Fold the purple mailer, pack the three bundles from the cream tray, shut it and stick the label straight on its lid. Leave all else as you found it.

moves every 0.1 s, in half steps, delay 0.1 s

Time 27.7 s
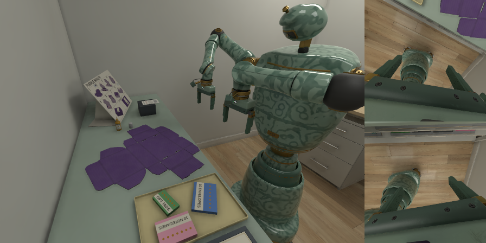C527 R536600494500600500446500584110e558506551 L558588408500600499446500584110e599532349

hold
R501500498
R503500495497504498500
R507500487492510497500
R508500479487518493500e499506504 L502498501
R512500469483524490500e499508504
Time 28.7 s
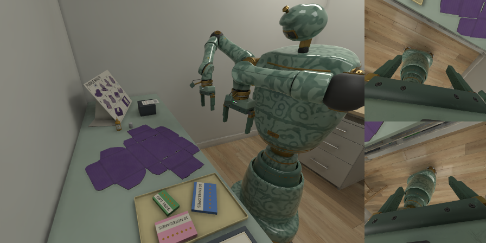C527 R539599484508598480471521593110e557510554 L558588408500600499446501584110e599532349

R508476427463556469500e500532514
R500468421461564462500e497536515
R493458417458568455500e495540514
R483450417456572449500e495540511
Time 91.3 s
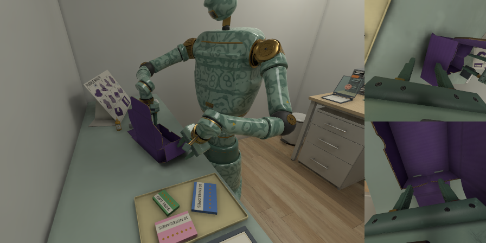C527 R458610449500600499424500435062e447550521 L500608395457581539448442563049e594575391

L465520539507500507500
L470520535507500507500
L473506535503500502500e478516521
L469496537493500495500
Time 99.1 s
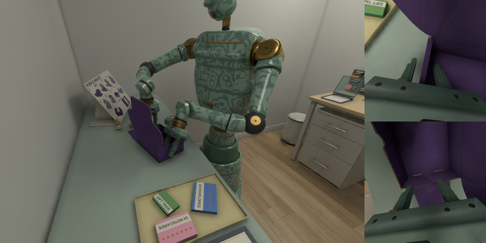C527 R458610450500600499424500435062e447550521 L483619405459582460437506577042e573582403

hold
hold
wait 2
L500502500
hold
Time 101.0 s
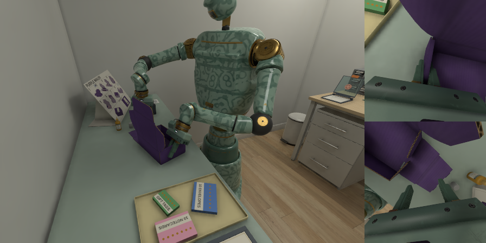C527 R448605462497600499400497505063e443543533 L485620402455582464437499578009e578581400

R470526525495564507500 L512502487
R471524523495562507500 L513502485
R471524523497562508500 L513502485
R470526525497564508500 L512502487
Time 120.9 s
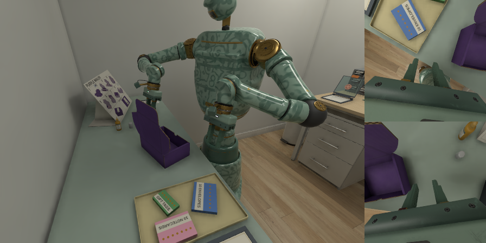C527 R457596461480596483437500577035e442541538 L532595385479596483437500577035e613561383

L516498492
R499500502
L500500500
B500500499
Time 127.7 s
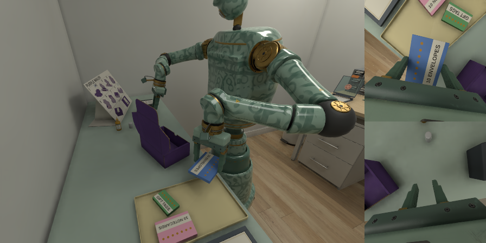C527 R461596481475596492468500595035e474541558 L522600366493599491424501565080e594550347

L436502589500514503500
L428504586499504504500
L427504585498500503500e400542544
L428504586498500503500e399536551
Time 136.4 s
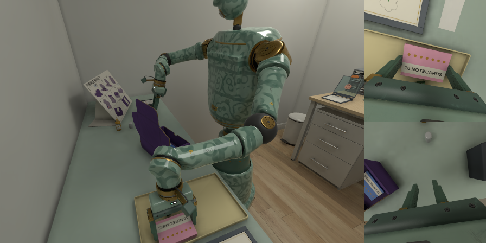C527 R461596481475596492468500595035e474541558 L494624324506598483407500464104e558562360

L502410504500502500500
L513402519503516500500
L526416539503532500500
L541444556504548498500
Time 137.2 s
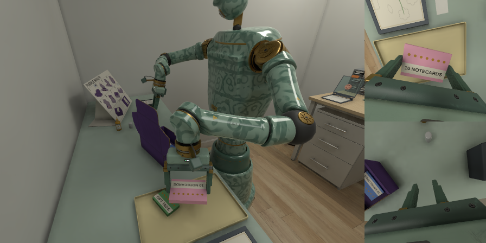C527 R461596481475596492468500595035e474541558 L506602341499599484401501512104e579556350

L557492582507566497500
L550492588507566497500
L538494594507562497500e524498500
L507498596504546498500e486524510
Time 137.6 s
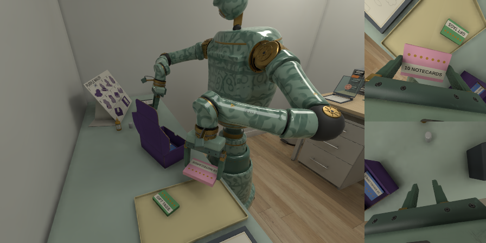C527 R461596481475596492468500595035e474541558 L518600359493599490419501559104e592552348

L476502596501530498500e448542517
L452502591500516500500e421546525
L438504583500504503500e409544531
L433504580499500504500e406536536
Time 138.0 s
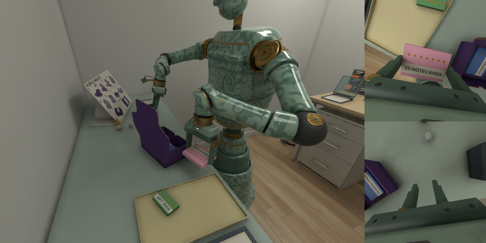C527 R461596481475596492468500595035e474541558 L514600380492599492437501577104e582559352

L433502580e406528541
L433502580498500503500e410522546
L433504580497500505500e414520551
L433504580e419516558
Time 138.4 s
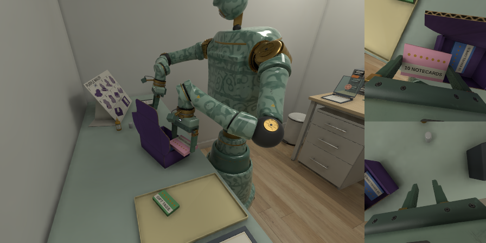C527 R461596481475596492468500595035e474541558 L499601398491599491436501577104e561566361

L434504578499502504500e424512561
L436502579498500506500e429510568
L440502573e438508566
L463502545
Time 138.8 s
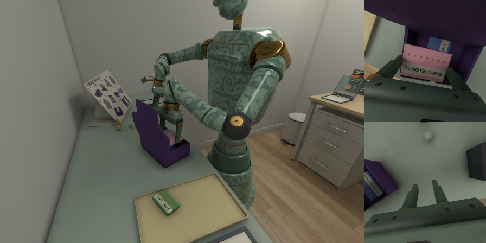C527 R461596481475596492468500595035e474541558 L484602415488599489437501577104e543568375

L490500515
hold
L503500500
L500506500
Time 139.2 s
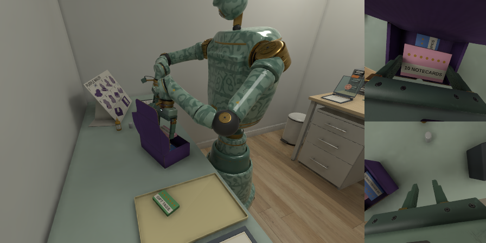C527 R461596481475596492468500595035e474541558 L480603421487598489437500577104e538569380

L494530491
L490558486
L492570487
L496570492499502502500
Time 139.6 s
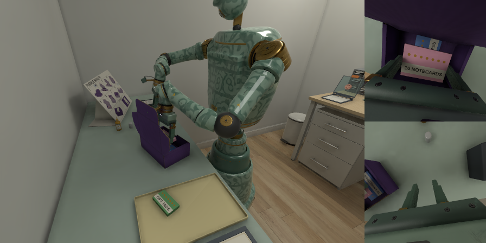C527 R461596481475596492468500595035e474541558 L478610420487599489436500577104e541573382

L498554496
L500532497
L500514500
hold
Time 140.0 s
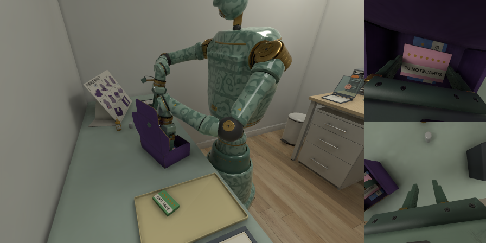C527 R461596481475596492468500595035e474541558 L477621418487598489437500578104e544578385

hold
L502502501500500500514
hold
hold
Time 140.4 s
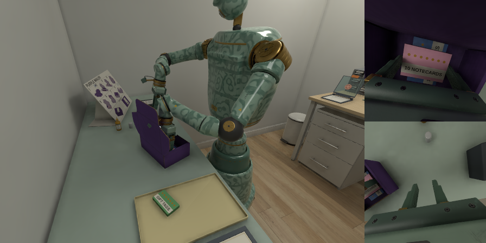C527 R461596481475596492468500595035e474541558 L477622418486598488437501578104e545578385

hold
hold
hold
L508452506
L519408511
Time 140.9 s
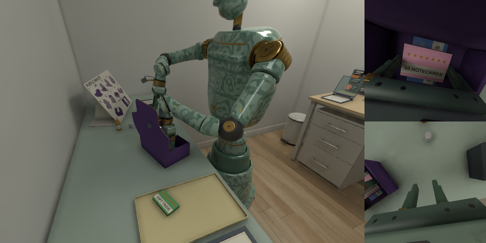C527 R461596481475596492468500595035e474541558 L477621419487598488437501578110e545578385

L535404503501500498500
L549420483
L561450453502498497500e527448421
L568476426503498495500e559462417
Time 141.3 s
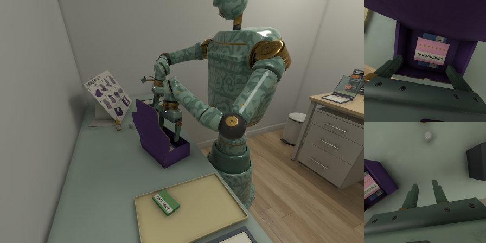C527 R461596481475596491468500595035e474541558 L486602417486598489437500578110e543570377

L571490415505500493500e578478428
L571496415e589484438
L569498414502500494500e593482446
L570498412502500494500e597476451
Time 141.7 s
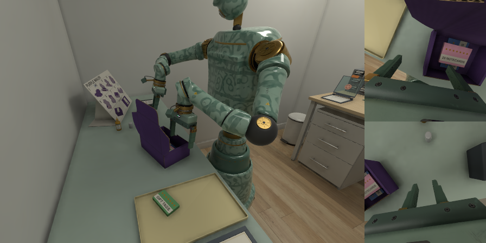C527 R461596481475596491468500595035e474541558 L501600399489599492437500578110e559564360

L567498410503504495500e600470456
L558496409502510497500e596466466
L532498410501530498500e576474480
L502500415500552500500
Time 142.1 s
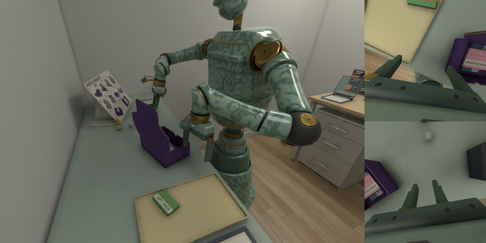C527 R461596481475596491468500595035e474541558 L514600379491599495443499582110e581558351

L475502428500564500500
L460502442500570503500
L453500452499570504500
L452500453499570504500e464526516
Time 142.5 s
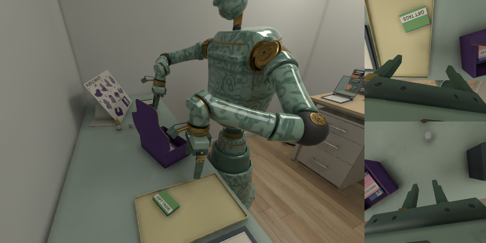C527 R461596481475596492468500595035e474541558 L508600364488599501489498599110e585558351

L451502455501570506500e457528519
L451502455501570506500e450520518
L451504455498570506500
L451510458498568506500
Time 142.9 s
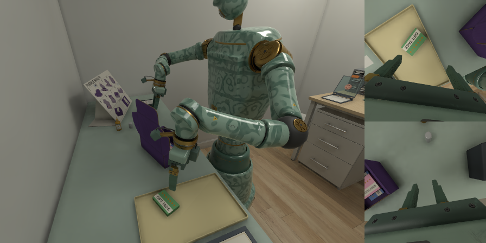C527 R461596481475596492468500595035e474541558 L497601353487599508542498591110e576563354

L458530462499558504500
L469548471498546503500
L483534486498526503500
L494510498
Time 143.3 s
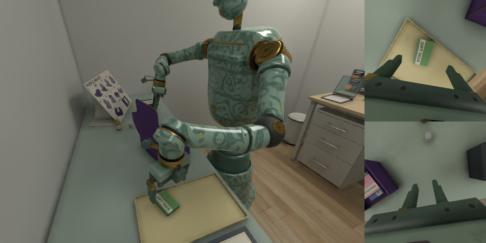C527 R461596481475596492468500595035e474541558 L489608345489598513574499567110e564565359

L499500502497502500500
hold
hold
L491540509500498500460
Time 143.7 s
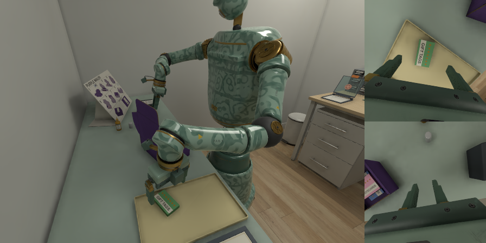C527 R461596481475596492468500595035e474541558 L488608345489599513575500566110e563566360

L485580514500498500460
L489576512500500500464
L497552505
L502526501
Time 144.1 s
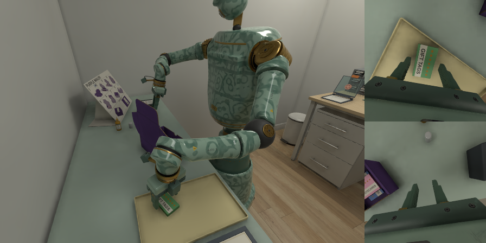C527 R461596481475596492468500595035e474541558 L486622347489599513575500566069e561570364

L502506501
hold
hold
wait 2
L500500500500500500496
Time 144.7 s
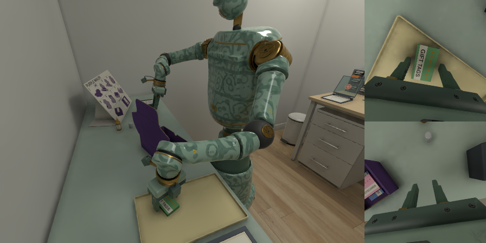C527 R461596481475596492468500595035e474541558 L486624347489599513575500566069e561571365

hold
L500498500500500500496
L502498501
L502498501500500500496
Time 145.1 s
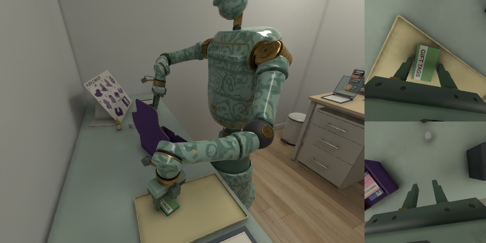C527 R461596481475596492468500595035e474541558 L486624347489599513575500566060e560571365

hold
L500500500500500500496
hold
L500498500500500500496
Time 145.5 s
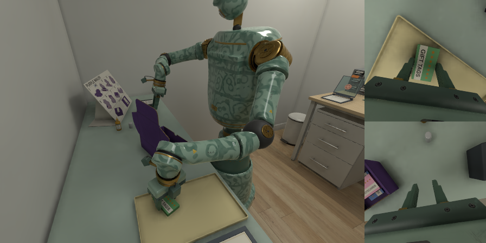C527 R461596481475596492468500595035e474541558 L486624347489599513575500566052e560571365

hold
L502500501500500500496
L502500501
L500498500499500502496
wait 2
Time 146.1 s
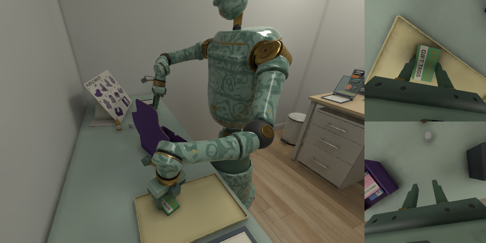C527 R461596481475596492468500595035e474541558 L486624347488599513575500566049e561571365

L502450501500498500500
L505404503500494500500
L518402516501476498500e524480473
L533420529502454497500
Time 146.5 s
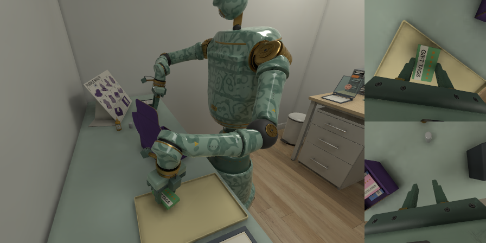C527 R461596481475596492468500595035e474541558 L486614347488599512573501568049e562568362

L546448538501438496500
L552474544502430494500
L555488547502430494500
L555492547502430494500e552484483
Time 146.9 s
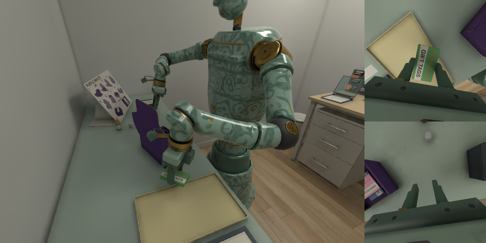C527 R461596481475596492468500595035e474541558 L495602355486599506537500593049e574565356

L555492547502428494500e545482485
L557492548501428496500e539476484
L554494551501428496500e529474484
L544494559501430496500e511478488
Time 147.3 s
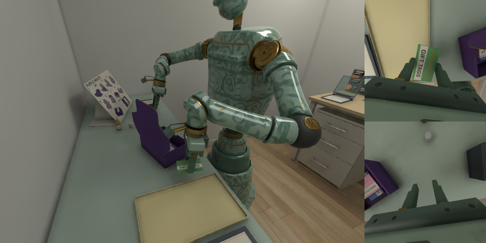C527 R461596481475596492468500595035e474541558 L508600365487599499483499599049e584560352

L520496576501438496500e477496498
L492500590500450497500e442514512
L459502591497470500500e415528525
L437502588498490503500e402532538
